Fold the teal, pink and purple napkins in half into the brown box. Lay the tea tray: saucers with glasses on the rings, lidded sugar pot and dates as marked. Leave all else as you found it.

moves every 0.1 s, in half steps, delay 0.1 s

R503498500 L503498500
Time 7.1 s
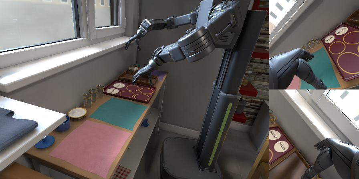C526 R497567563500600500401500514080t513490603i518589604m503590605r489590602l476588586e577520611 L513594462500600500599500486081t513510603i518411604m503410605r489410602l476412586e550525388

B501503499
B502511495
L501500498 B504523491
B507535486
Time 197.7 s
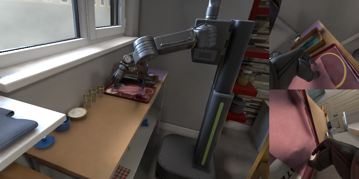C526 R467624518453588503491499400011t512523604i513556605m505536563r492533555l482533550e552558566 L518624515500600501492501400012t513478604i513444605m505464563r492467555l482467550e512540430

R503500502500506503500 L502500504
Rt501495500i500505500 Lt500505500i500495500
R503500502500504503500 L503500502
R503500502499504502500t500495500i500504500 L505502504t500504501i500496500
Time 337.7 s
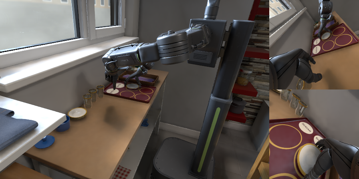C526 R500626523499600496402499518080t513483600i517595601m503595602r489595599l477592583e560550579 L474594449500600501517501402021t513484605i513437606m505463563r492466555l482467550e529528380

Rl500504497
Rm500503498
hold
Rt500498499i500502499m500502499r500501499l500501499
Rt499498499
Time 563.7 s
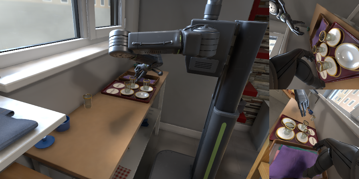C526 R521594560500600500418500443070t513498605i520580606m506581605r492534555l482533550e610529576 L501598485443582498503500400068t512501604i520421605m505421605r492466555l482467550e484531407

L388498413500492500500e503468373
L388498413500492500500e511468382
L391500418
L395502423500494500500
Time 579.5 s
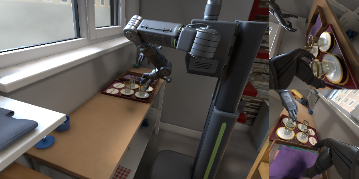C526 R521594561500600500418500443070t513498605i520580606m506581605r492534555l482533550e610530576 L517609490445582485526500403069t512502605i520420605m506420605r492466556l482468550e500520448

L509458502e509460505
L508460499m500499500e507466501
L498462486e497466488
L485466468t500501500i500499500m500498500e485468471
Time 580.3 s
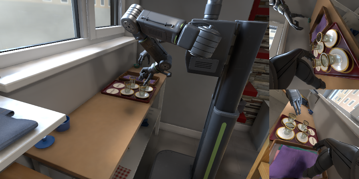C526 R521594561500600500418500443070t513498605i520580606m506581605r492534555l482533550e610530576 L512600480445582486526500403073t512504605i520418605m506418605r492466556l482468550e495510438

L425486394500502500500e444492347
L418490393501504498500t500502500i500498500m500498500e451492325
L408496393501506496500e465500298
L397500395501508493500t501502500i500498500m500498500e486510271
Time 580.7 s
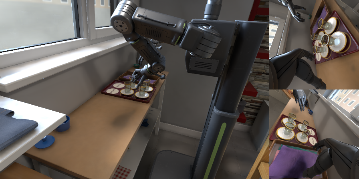C526 R521594561500600500418500443070t513498605i520580606m506581605r492534555l482533550e610530576 L499598464445583487524500403078t512506605i520415605m506416605r492466556l482468550e487508413

L390504394502508491500e510520257
L388506393503510490500t500502500i500499500m500498500e537528260
L387506392503510490500e560534280
L387506392502510491500i499499500m500498500e573536308
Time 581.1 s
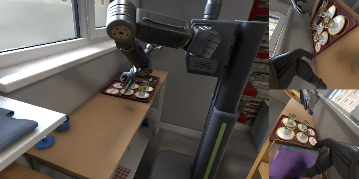C526 R521594560500600500418500443070t513498605i520580606m506581605r492534555l482533550e610530576 L480600447450586490518500402081t513508604i520413605m506414605r492466556l482468550e490511376

L385506393502510491500t500501500e574532350
L385506393503510490500t500502500i500498500m500498500e569520382
L387506394503510490500e557516417
L389506398503510490500t500502499i500498499m500498499e544514440
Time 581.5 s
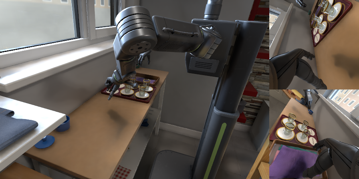C526 R521594560500600500418500443070t513498605i520580606m506581605r492534555l482533550e610529576 L462601430455589493513499401081t513509603i520412605m506412605r492466556l482468550e501515355

L402504414503508492500m500499500e527512465
L417502431504506495500t500501500i500499500e514508483
L430500443504504498500e505508494
L432504447e502528494
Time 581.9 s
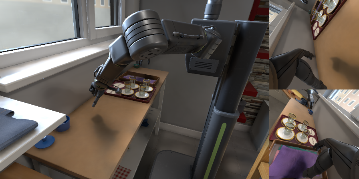C526 R521594560500600500418500443070t513498605i520580606m506581605r492534555l482533550e610529576 L451602420458591496509500400081t513511603i520411604m506411605r492466556l482468550e504517351

L430510450502502501500e505554486
L425516449
L424522448
L424524448500502500500
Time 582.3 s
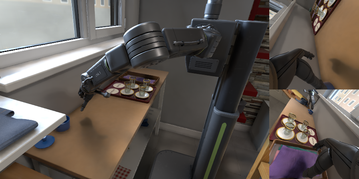C526 R521594560500600500418500443070t513498605i520580606m506581605r492534555l482533550e610529576 L438605412458591496509500400081t513511603i520411604m506411605r492466556l482468550e505525349

L425526449
L435522457
L446518465
L464512475
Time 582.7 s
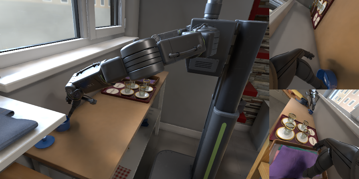C526 R521594560500600500418500443070t513498605i520580606m506581605r492534555l482533550e610529576 L428608406458591497508500400081t513511603i520411604m506411605r492466556l482468550e503532352

hold
L492502494
hold
hold
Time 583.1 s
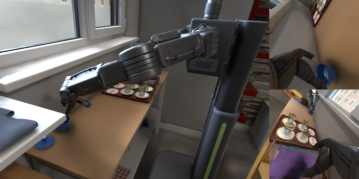C526 R521594560500600500418500443070t513498605i520580606m506581605r492534555l482533550e610529576 L425609404458591497508500400081t513511603i520411604m506411605r492466556l482468550e502534353

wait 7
L500502500
L498506499
L497510500
L496512499
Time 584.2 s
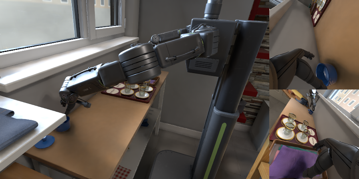C526 R521594560500600500418500443070t513498605i520580606m506581605r492534555l482533550e610529576 L425610404458591497508500400081t513511603i520411604m506411605r492466556l482468550e502535353

L496514499
L496514499
L496514499
L496514499
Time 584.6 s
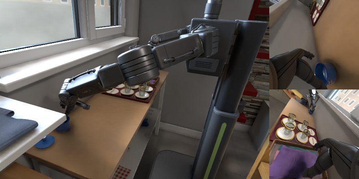C526 R521594560500600500418500443070t513498605i520580606m506581605r492534555l482533550e610529576 L424613404458591497508500400081t513511603i520411604m506411605r492466556l482468550e501536355

L494512498
L494512498
L494512498
L496512499
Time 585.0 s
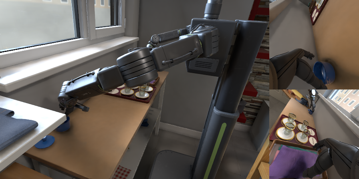C526 R521594560500600500418500443070t513498605i520580606m506581605r492534555l482533550e610529576 L423615404458591497508500400081t513511603i520411604m506411605r492466556l482468550e501538356

L497514498
L497514498
L496512499
L494512498
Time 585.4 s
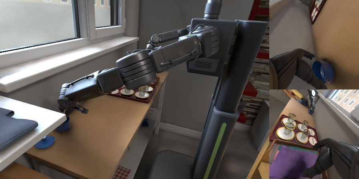C526 R521594560500600500418500443070t513498605i520580606m506581605r492534555l482533550e610529576 L422617404458591497508500400081t513511603i520411604m506411605r492466556l482468550e500540357

L496514499
L496514499
L496512499
L496512499
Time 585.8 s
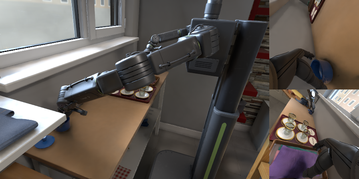C526 R521594560500600500418500443070t513498605i520580606m506581605r492534555l482533550e610529576 L421619404458591497508500400081t513511603i520411604m506411605r492466556l482468550e499542359

L494512498
L494512498
L494512498
L497512498
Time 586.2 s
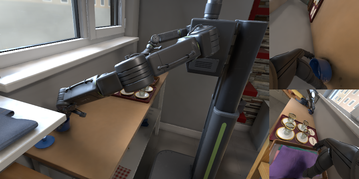C526 R521594560500600500418500443070t513498605i520580606m506581605r492534555l482533550e610529576 L420621404458591497508500400081t513511603i520411604m506411605r492466556l482468550e499544361

L498510499
hold
L500502500
hold
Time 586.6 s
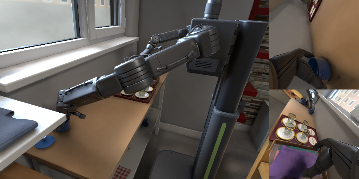C526 R521594560500600500418500443070t513498605i520580606m506581605r492534555l482533550e610529576 L419623404458591497508500400081t513511603i520411604m506411605r492466556l482468550e499545362

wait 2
L501498498
L498498499t500497501i500503501m500502500
Lt500495501i500505501m500505500
hold
Lt500495501i500505500m500504500
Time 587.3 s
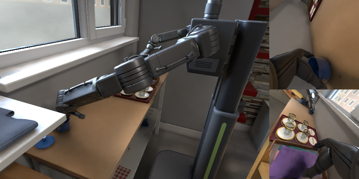C526 R521594560500600500418500443070t513498605i520580606m506581605r492534555l482533550e610529576 L419622403458591496508500400079t513506604i520416606m506415605r492466556l482468550e498545362

Lt500494500i500504500m500505500
Li500504500
Lt500501500i500504500m500505500
Li500499500m500505500
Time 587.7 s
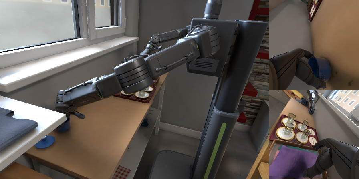C526 R521594560500600500418500443070t513498605i520580606m506581605r492534555l482533550e610529576 L419623404458591497508500400073t513506604i520420605m506421605r492466556l482468550e498546362

Li500499500
Lt500494501i500502500m499500500
Lt500485502i500507501m500503500r500500498l500499499
Lt500478501i500509500m500507499l501500498
Li499510500m500510499r500500497l501500498
Ll501500498
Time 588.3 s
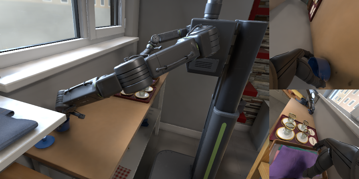C526 R521594560500600500418500443070t513498605i520580606m506581605r492534555l482533550e610529576 L419622403458591497508500400066t513499605i520421605m505420605r492466554l482467548e498546362

Li499511501r500500498l501500498
Li499510501r500500498l500500498
Lr500500498l500500498
hold
Lr500500498l500499498
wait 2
L503496500r500499499l500499499
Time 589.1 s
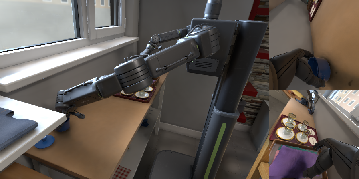C526 R521594560500600500418500443070t513498605i520580606m506581605r492534555l482533550e610529576 L419623404458591497508500400066t513500605i520422605m505421605r492467549l482466544e498546362

L503492500
L504484501
L508478503r500499499
L511472509
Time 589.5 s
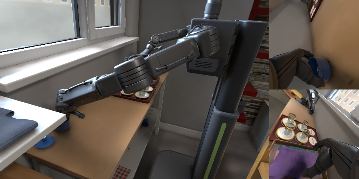C526 R521594560500600500418500443070t513498605i520580606m506581605r492534555l482533550e610529576 L419621404458591496508500400066t513500605i520422605m505421605r492465548l482465543e499544361

L516468515
L525468527501504498500
L532470540501506498500r499499499
L543474556501508498500
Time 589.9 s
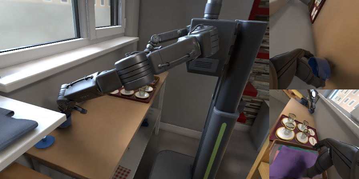C526 R521594560500600500418500443070t513498605i520580606m506581605r492534555l482533550e610529576 L422617407458591497507500400066t513500605i520422605m505421605r492465547l482465543e499541359

L548478565500508500500
L552480573500510500500
L554482580502510501500e484470511
L555484589502512501500
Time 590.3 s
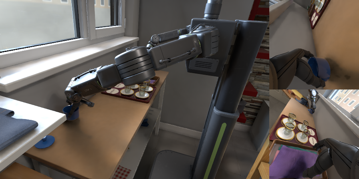C526 R521594560500600500418500443070t513498605i520580606m506581605r492534555l482533550e610529576 L429614418458591499503500400066t513500605i520422605m505421605r491464547l482465543e499536358

L555488596500512500500
L553490602500512500500
L552492609501512498500
L550494612500512500500
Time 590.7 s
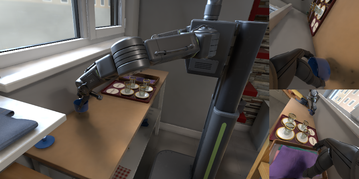C526 R521594560500600500418500443070t513498605i520580606m506581605r492534555l482533550e610530576 L437613433458591502496500400066t513500605i520422605m505421605r491464547l482465543e494531364

L550496615500512500500e464474576
L552496616500514500500e467482575
L552496616500514500500e473502570
L553496617501512498500e479522562
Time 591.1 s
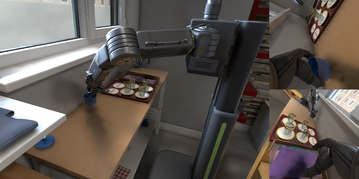C526 R521594560500600500418500443070t513498605i520580606m506581605r492534555l482533550e610529576 L444612451458591504489500401066t513500605i520422605m505421605r491464547l482465543e489527375

L552496619501512498500
L550496618502512501500
L550496615502512501500
L548496608502510501500
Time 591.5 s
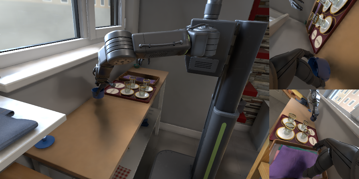C526 R521594560500600500418500443070t513498605i520580606m506581605r492534555l482533550e610529576 L451612469459591507483500401066t513500605i520422605m505421605r491464547l482465543e486532385

L544496603502508501500
L540498595
L536498587
L533498579
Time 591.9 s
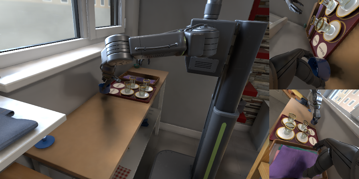C526 R521594561500600500418500443070t513498605i520580606m506581605r492534555l482533550e610529576 L458612487459591509480500402066t513500605i520422605m505421605r491464547l482465543e485536395

L531498575
L527500569
L527502566
L523506558e505514555
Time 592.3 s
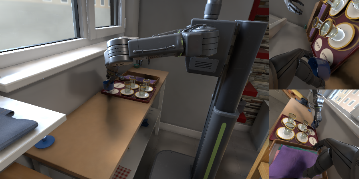C526 R521594561500600500418500443070t513498605i520580606m506581605r492534555l482533550e610529576 L462612496459591509480500402066t513500605i520422605m505421605r491464547l482465543e485539404

L522508550e505510552
L515508539e505508542
L515510529t501485501i498510501m501510500
L510508520
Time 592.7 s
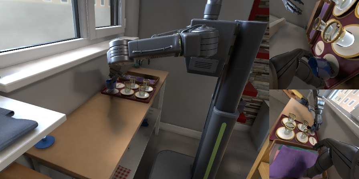C526 R521594561500600500418500443070t513498605i520580606m506581605r492534555l482533550e610530576 L464614504459591509479500402066t513500605i520422606m506421605r491464547l482465543e486541411

L509506512
hold
hold
hold
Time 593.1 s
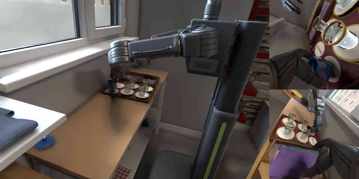C526 R521594561500600500418500443070t513498605i520580606m506581605r492534555l482533550e610530576 L465615506458591509479500402066t513500605i520422606m506421606r491464547l482465543e487542413

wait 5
L502500497
L502506497
L502510497500502500500
L502512497
L502514497
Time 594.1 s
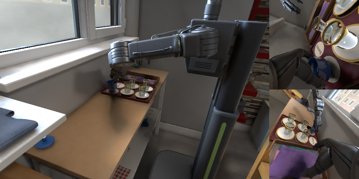C526 R521594561500600500418500443070t513498605i520580606m506581605r492534555l482533550e610530576 L465616506459591509479500402066t513500605i520422606m506422606r491464547l482465543e487543413

L502514497
L502514497500500500500
L502514497
L504512498
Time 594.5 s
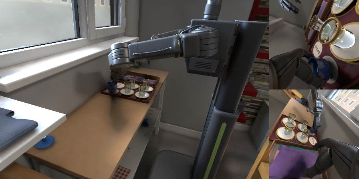C526 R521594561500600500418500443070t513498605i520580606m506581605r492534555l482533550e610530576 L465619506459591509479500402066t513500605i520422606m506422606r491464547l482465543e487544414

L504510498
L502508497
L502508497t499484500
L501508498
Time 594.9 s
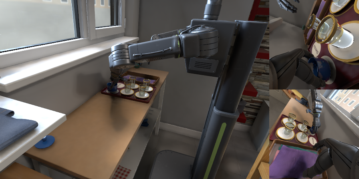C526 R521594561500600500418500443070t513498605i520580606m506581605r492534555l482533550e610530576 L465620506459591509479500402066t513500605i520422606m506422606r491464547l482465543e488546414

L501506498
L501508498
L502498497
hold
